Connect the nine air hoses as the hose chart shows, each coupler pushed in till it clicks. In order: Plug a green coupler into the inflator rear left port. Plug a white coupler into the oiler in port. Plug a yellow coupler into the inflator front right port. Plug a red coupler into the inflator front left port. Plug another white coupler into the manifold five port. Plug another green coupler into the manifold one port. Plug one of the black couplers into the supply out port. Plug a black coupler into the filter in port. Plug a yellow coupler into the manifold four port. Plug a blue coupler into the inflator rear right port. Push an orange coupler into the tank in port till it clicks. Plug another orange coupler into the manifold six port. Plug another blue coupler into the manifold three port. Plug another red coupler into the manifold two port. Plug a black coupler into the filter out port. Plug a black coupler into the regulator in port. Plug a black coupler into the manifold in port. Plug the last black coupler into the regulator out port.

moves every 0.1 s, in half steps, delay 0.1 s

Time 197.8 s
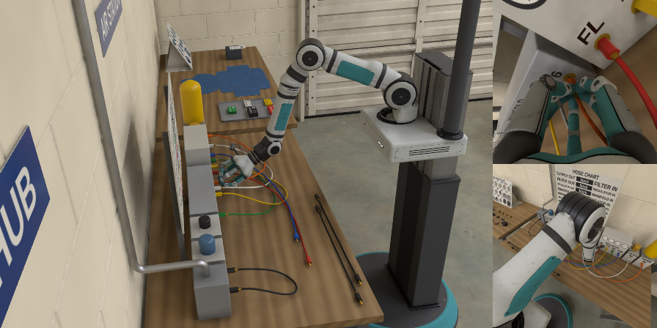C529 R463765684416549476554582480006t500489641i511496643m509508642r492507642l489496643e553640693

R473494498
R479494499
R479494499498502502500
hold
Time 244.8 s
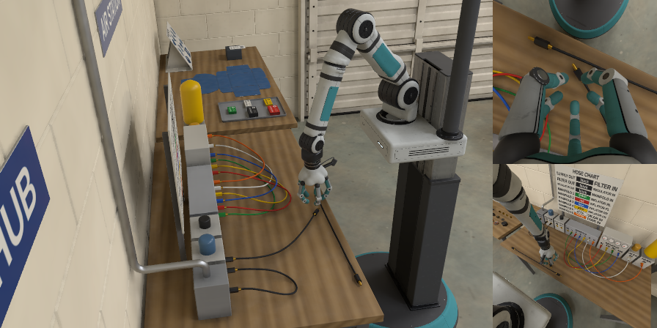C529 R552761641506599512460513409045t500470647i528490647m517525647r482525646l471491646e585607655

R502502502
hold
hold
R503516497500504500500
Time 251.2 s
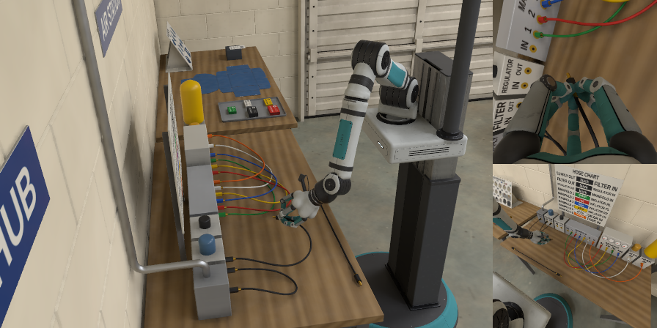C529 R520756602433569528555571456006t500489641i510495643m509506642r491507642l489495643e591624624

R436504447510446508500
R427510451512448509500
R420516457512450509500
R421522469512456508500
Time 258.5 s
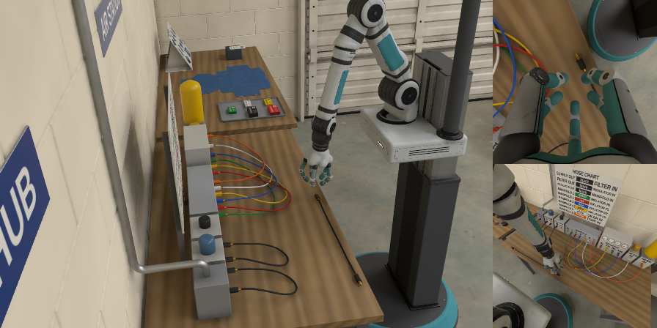C529 R557754662493599513522514404045t500470647i529491647m518524647r482525646l471491646e595597666

R514538517499512494500
R506528507
R502516502
R500506502
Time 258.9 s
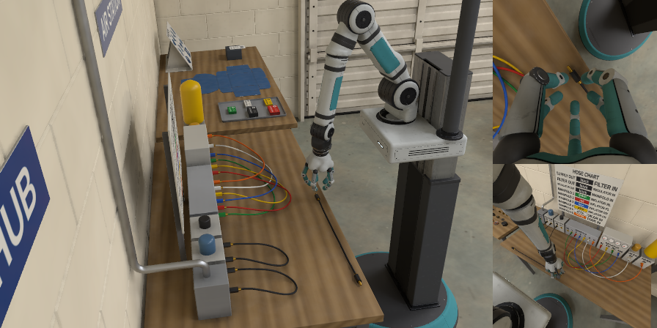C529 R559761665498599512515513402045t500470647i529491647m518524647r482525646l471491646e588601666

hold
hold
hold
R502518500
R502536498500502500500
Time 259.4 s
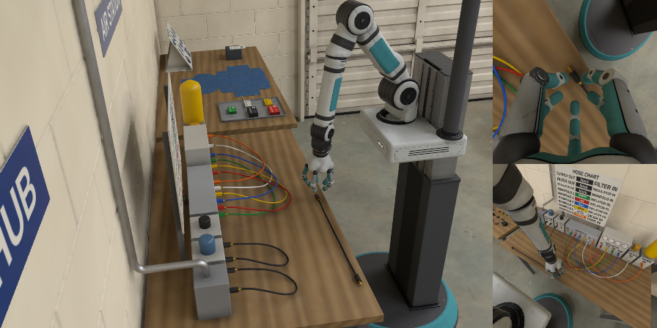C529 R559762665498599513515513402045t500470647i529491647m518524647r482525646l471491646e587602666

R500544498
R500542498
R502538500
R502532502
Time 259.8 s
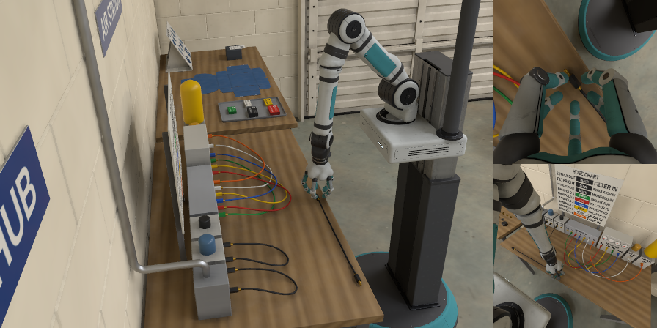C529 R559771664498599513514513402045t500470647i529491647m518524647r482525646l471491646e578609663

R502522502
R500512502t500502500i498500500m499498500r501499500
R500506502t500501500i495501500m497496500r503496500l504501501
Rm497496500
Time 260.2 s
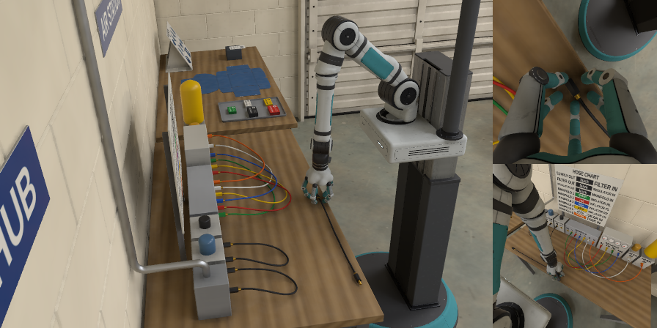C529 R559776664498599513514513402045t500469647i528491647m518524647r482525646l471491646e574613661

Ri495502500m497496500r503496500l504501500
Rt500501500i499501500m499499500r500499500l501501500
Rt500504499i496502498m497496498r502497498l505502498
Rt500507498i492503496m495493496r505493496l509503496
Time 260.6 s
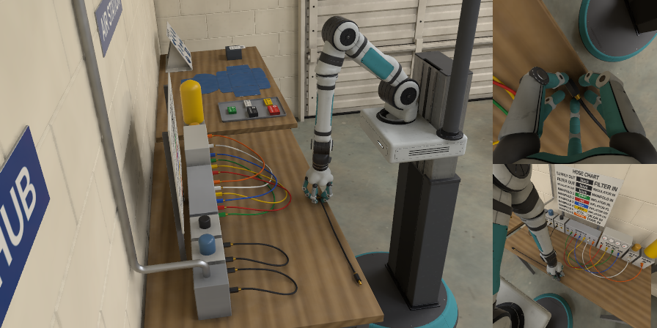C529 R559776664498599514514514402038t500470646i523492647m515520647r485521646l475492647e574613661

Rt500508497i491503495m495493495r505493496l510503495
Rt500508497m496495497r504494497
hold
R502502498500500500500i499500500r502498499
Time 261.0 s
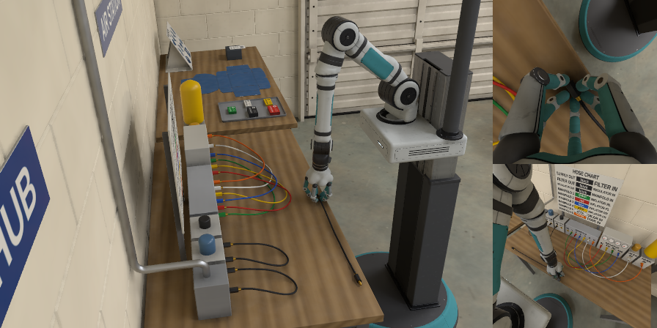C529 R559776664498599514514514402027t500472645i515495642m511514643r489515643l484495642e574613661

R501498496519500502500
R503492493540500505500
R504490491551500509500t500505499i499500500m497497498r503498499
R502490491549500509500m498497499r502498499
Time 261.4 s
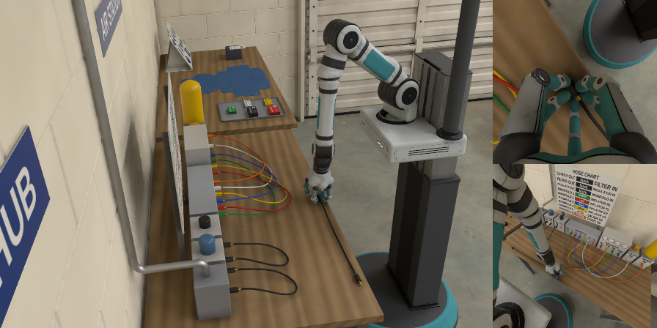C529 R559776664497596528513528405023t500476644i514495642m510514643r489514643l485495642e576615653

R503492493543500507500t500502500i498501500r502498499l501500500
R503494495532500505500t500502500m497498499r503498499l502501500
R503498497517500502500i498501500m497498499r503498499
R502498502506500501500t500502500m497498499r503498499l502501500
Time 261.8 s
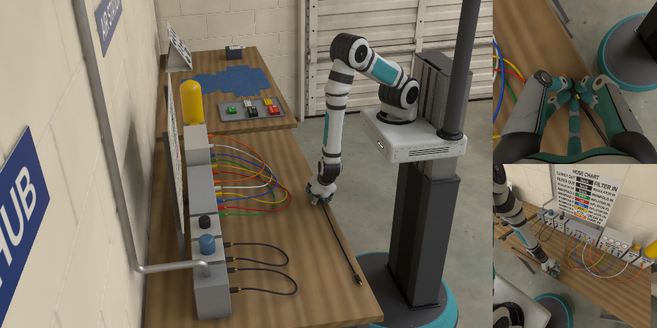C529 R559774663492582557511557419019t500479644i513496642m510512643r489513643l486495642e578622638

Ri498501500m497497499r503497499l502501500
Rt500502499i498501499m496497498l503501499
Rt500502499i497501499m496497498r504497498l503501499
Rt500505498i493502497m493494496r506494496l507502497
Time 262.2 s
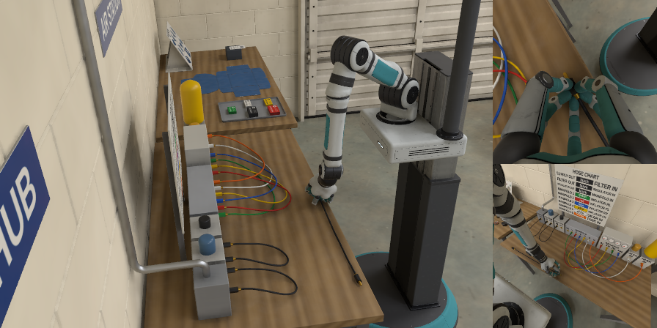C529 R559774663492580559511560420017t500481644i512496643m510511643r490512643l487496643e578623637

Rt500513493i482506488m486484487r514484487l518506488
R500496502t500522486i471510475m480475474r520475474l529510475
R500492502i471511474m479475473r521475474l530511474
R500490502i470511473
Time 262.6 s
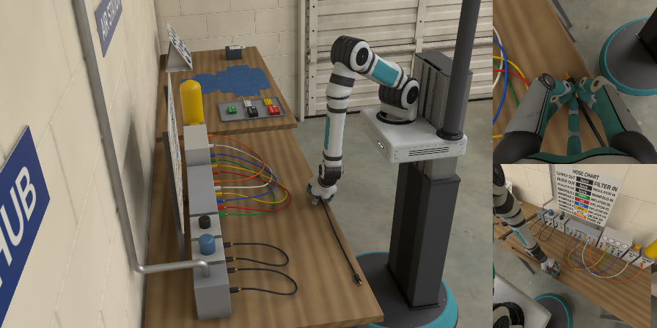C529 R559774663492580559511560420009t500487641i510495642m509508642r490509642l489495642e578623637

R502488502t500516489m479476474l530511474
R502486502
R500488502r521476474
R500492502m479476473l530511473
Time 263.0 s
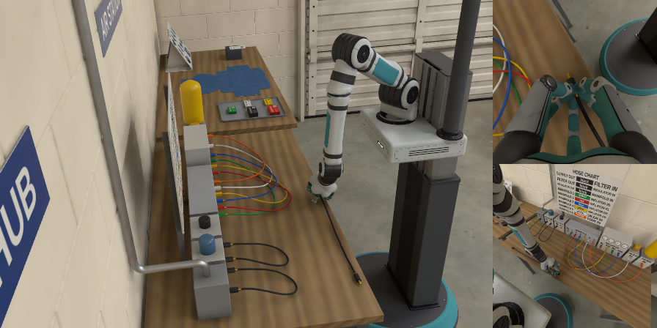C529 R559771663492580559511559420006t500490640i510496643m509507642r491508642l489496643e579621638

hold
hold
hold
R500494502
R500490502
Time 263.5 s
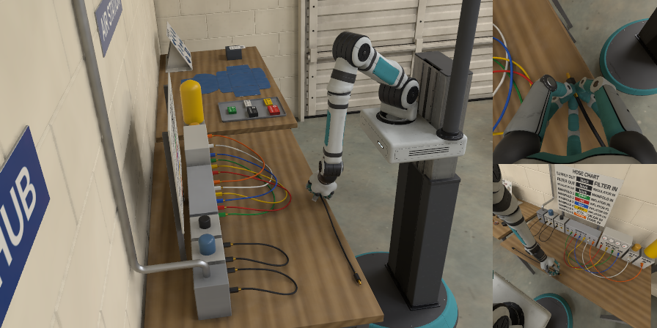C529 R559770663492580559511560420006t500490640i510496643m509507642r491508642l489496643e580620638

R503484503
R502476502500498500500
R498464498500492500500
R492456494500484502500
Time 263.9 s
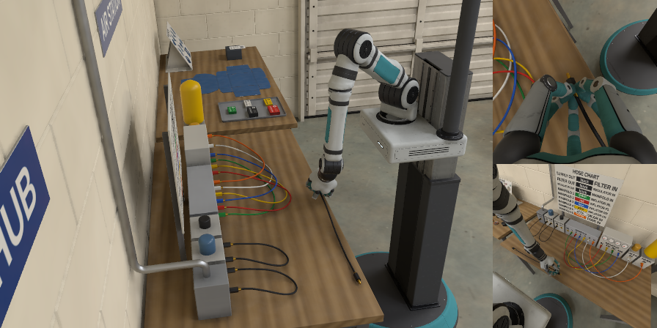C529 R559767663491580559512560421006t500490640i510496643m509507642r491508642l489496643e582617640

R482458486499474504500
R470464478501464504500
R455472467503456505500
R447482459503452505500
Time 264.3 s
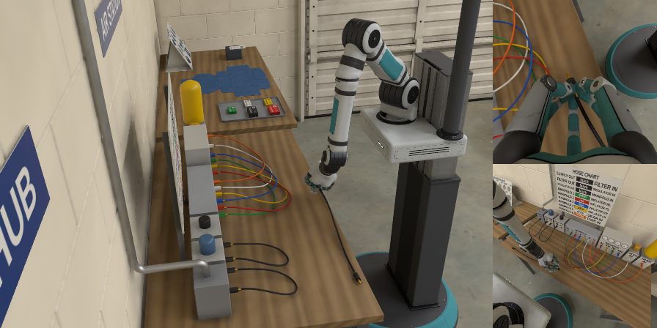C529 R555759659479580556525560424006t500490640i510496643m509507642r491507642l489496643e588611642

R440490454503450505500
R435496451505450505500
R435498449507450505500
R433498450508450506500
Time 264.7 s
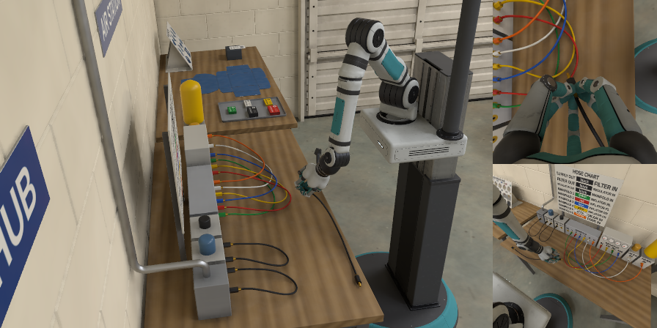C529 R543756650460578549545563437006t500490640i510496643m509507642r491507642l489496643e590611640

R428498447508450508500
R428498447508450508500
R426498445508450508500
R423498444508450508500
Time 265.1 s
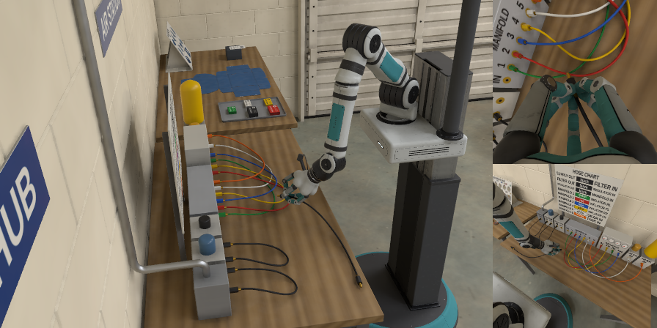C529 R525756637439572533563569465006t500490640i510496643m509507642r491507642l489496643e587614638

R419502443510452510500
R414506446511452512500
R409512451511452514500
R405518460513454513500
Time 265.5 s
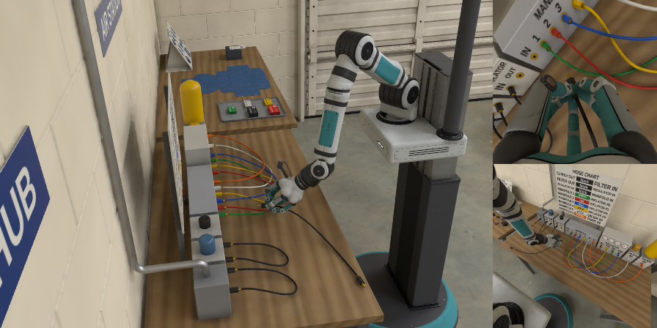C529 R507757624426566514566575494006t500490640i510496643m509507642r491507642l489495643e581620638

R411524471510464510500
R426526482508476506500
R445522492503488505500
R461518499
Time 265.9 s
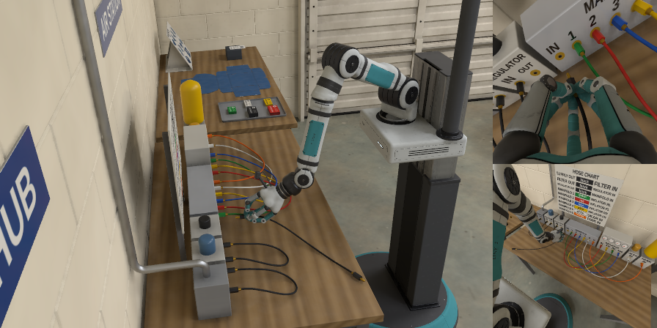C529 R488762616420560500559579517006t500490640i510496643m509507642r491507642l489495643e571630639

R476510501
R486504501
R494500501
hold
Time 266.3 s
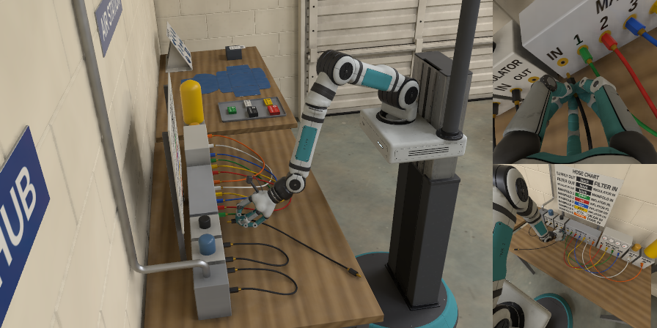C529 R481764615419559498557580519006t500490640i510496643m509507642r491507642l489495643e568635639

hold
hold
R493496504495500505500
R486496501492502510500
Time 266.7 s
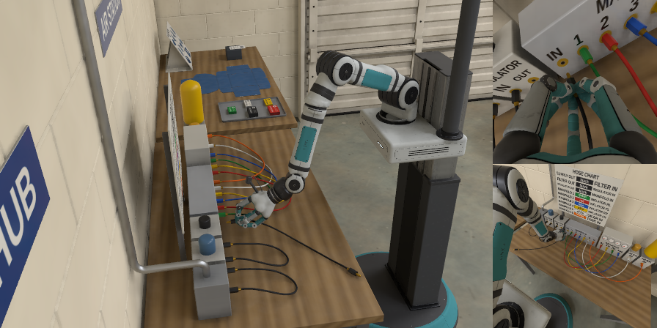C529 R481765615419558498557580518006t500490640i510496643m509507642r491507642l489495643e568635639

R482494502490504510500
R484494500490504510500
R486496501494502508500
R489502498
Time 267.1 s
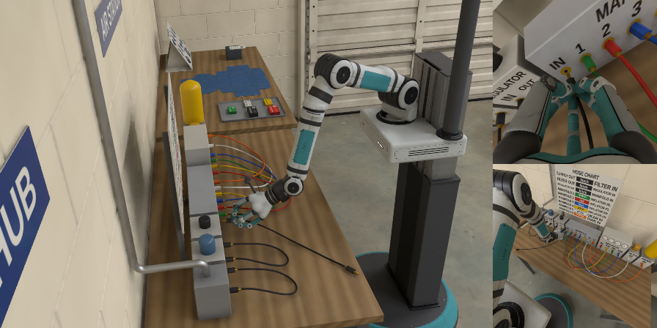C529 R477764615415552496551585512006t500490640i510496643m509507642r491507642l489495643e566638639

R491502498
R496502499
R498502500
R498502500
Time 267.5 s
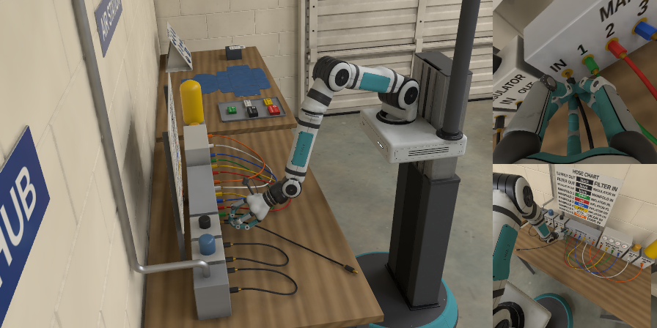C529 R475765614414551496551585511006t500490640i510496643m509507642r491507642l489495643e565640639

R496500501
R494498501
R490496502
R488496501
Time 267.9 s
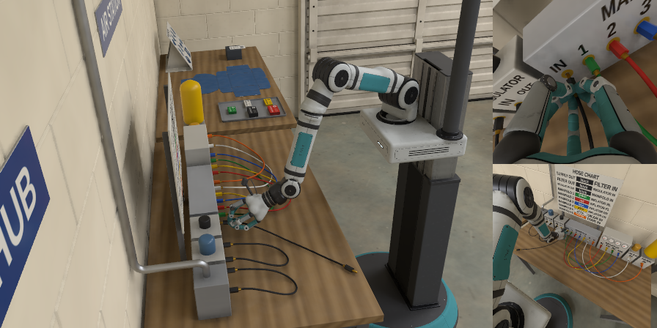C529 R474765614414551496551585511006t500490640i510496643m509507642r491508642l489496643e565641639

hold
hold
hold
R488498501
R481498498
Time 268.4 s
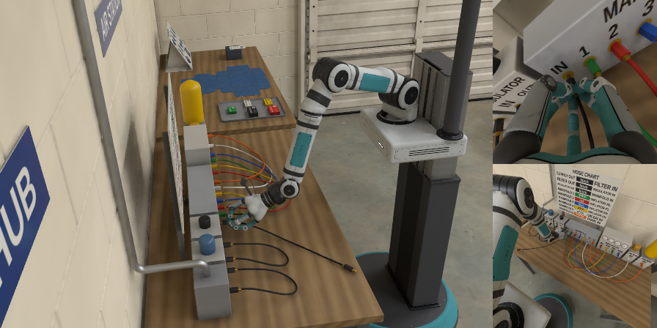C529 R473765614414551496551585511006t500490640i510496643m509507642r491508642l489496643e564641639

R479498499
R477496499
R473496498
R470494497
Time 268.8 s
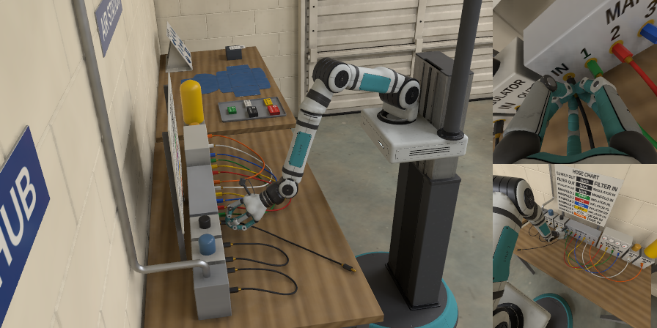C529 R472765614415552496551585511006t500490640i510496643m509507642r491508642l489496643e564641640

R470494497
R470494497
hold
hold
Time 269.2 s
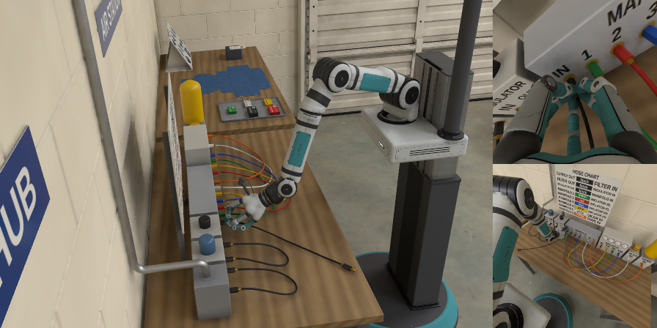C529 R471764613415552496552585511006t500491640i510496643m509507642r491508642l489496643e564641640

R479496499
hold
hold
R490496500t500513491i473509477m480478477r519479478l527509477
R502496502t500500499i489504491m490492491r509492491l511504491
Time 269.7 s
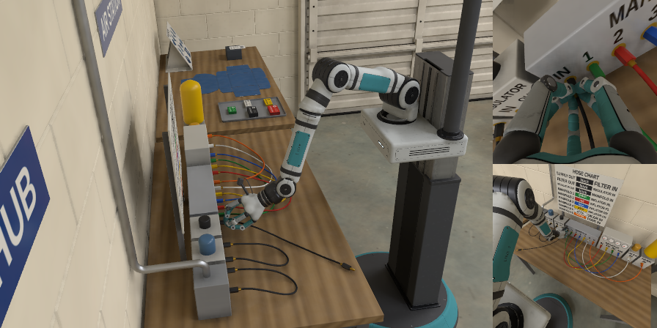C529 R471764613415552496552585511006t500491640i510496643m509507642r491508642l489496642e564641640

R507496503t500485505i510497502m503510502r497510502l490497502
R511494504t500480506i518495504m508517504r492517504l482495504
R526482506i520494505m509519505r491519505l480495505
R541466507498502500500i513496503m507512503r493512503l487496503
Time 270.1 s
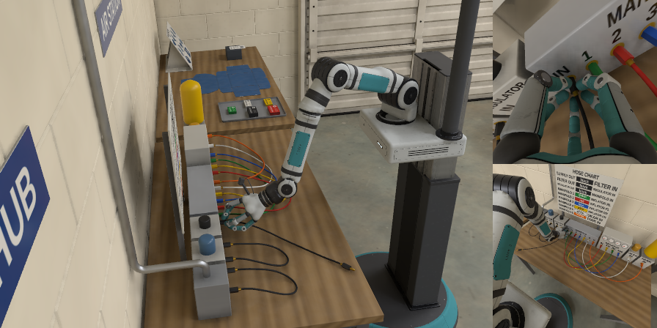C529 R472764614414552496551585511030t500475645i521493645m513517645r487518645l479493645e564640640

R551450509489512498500i505499501m503504501r497504501l496499501
R555440508479524497500
R556438503464538496500i499500500r500499500l501500500
R555444498454550494500
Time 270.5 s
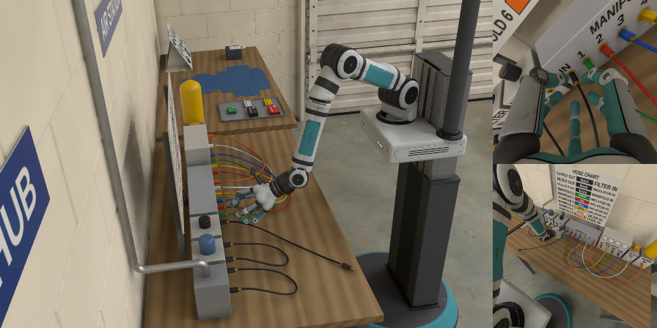C529 R481755615415552499552585500045t500470647i529491647m518525647r482525647l471491647e571630640

R558458487447554494500
R564472473447556494500
R568484466447556494500
R567492460447556494500
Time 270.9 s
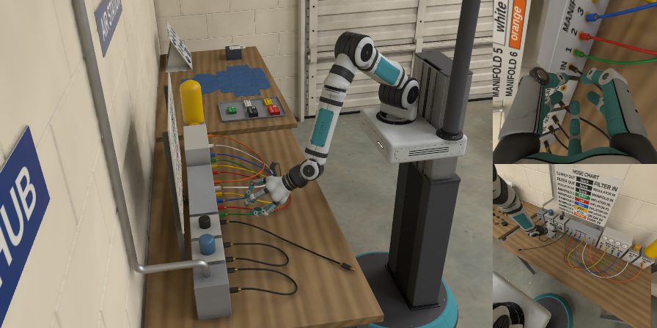C529 R496746611420559512544571445045t500470647i528491647m518525647r482525647l471491647e581620637

R565498460447556494500
R562502459447556492500
R560502459449556491500
R558502460451556493500
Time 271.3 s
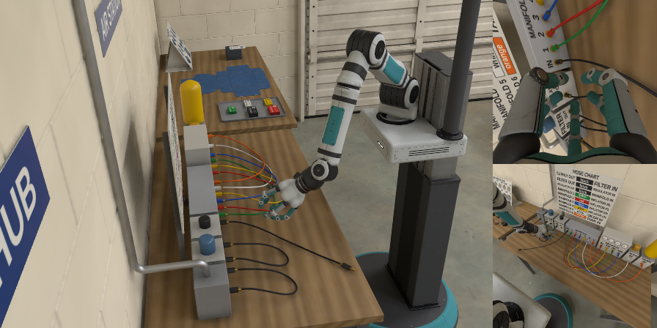C529 R510746602429568518516540410045t500470647i528491647m518525647r482525647l471491647e589617632

R558502460453558492500
R559504462453560492500
R557502462455560490500
R555502465457560489500
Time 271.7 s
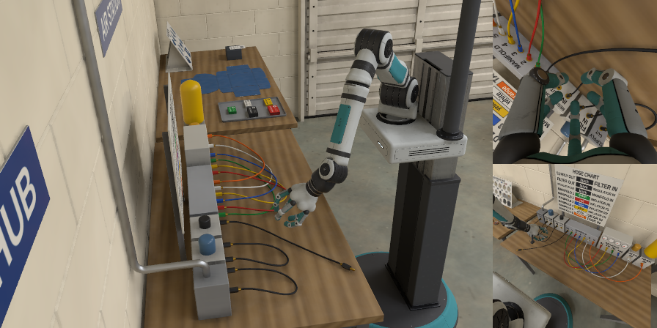C529 R522747594442579521475507404045t500470647i528491647m518525647r482525647l471491647e594616629

R555500463457562489500
R555502465458562489500
R555502465462564486500
R554502465464564486500
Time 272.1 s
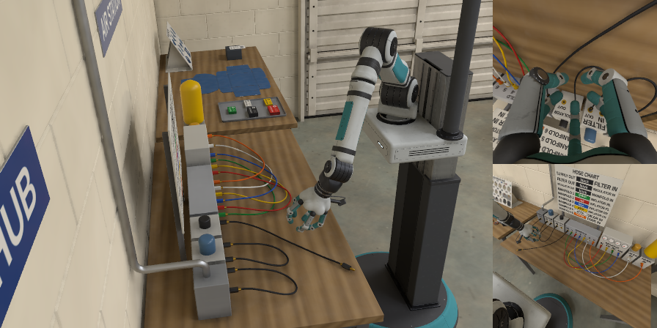C529 R535748585457589518434483427045t500470647i528491647m518525647r482525647l471491647e598615629

R554502465465564483500
R554502465467566483500
R554502465469568482500
R554502467471568482500
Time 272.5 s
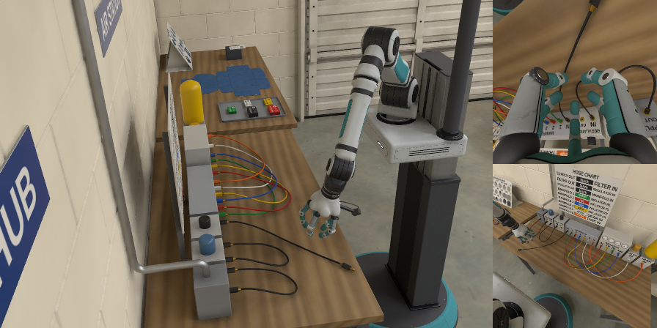C529 R545749578473596512408479466045t500470647i528491647m518525647r482525647l471491647e599614628

R554504467473568480500
R552506468476568477500
R550510468480568476500
R548516468482568475500
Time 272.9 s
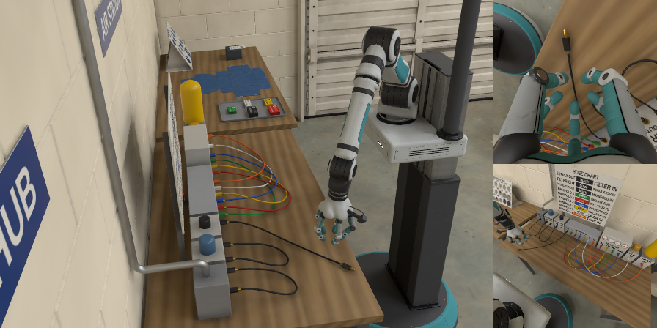C529 R559751569493600501404493526045t500470647i528491647m518525647r482525647l471491647e600614628

R543522474486560476500
R533528482491550479500
R521534491495534487500
R512536497498520492500
